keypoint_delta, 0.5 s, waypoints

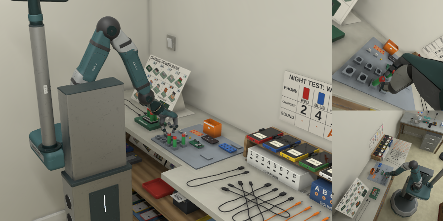R 20 877 1877, 4 100 2, 91 -4 40, 13, tips 15 27 124, 15 67 125, 6 43 74. Base. Camera 960, 0 38 93, 100 0 0

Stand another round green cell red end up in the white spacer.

R499507500504500504496500500t500503500i500496500m500500500
